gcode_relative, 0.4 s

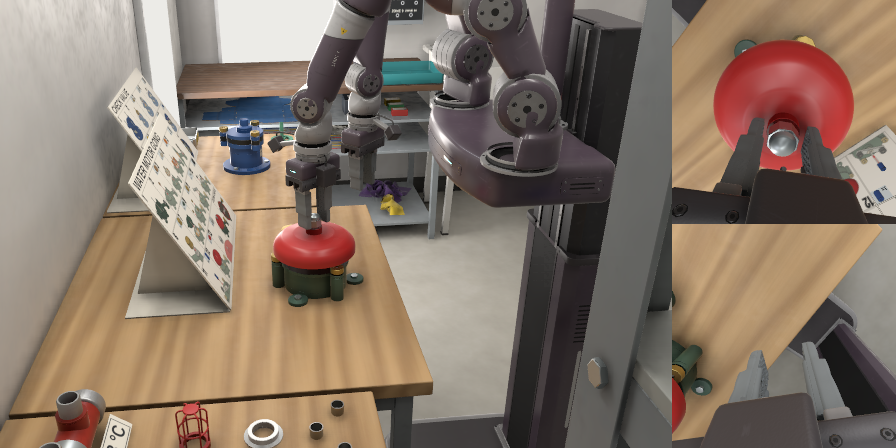R 286 -125 993, 0 0 -100, -69 -73 0, 34. L 408 77 1003, 0 0 -100, 80 60 0, 37. Base. Camera 487 1242 1545, -9 -90 -43, -99 11 -1

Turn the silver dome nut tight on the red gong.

T2 G91 G1 X0.0 Y0.0 Z0.0 A0.0 B0.1 C0.3 S0.1
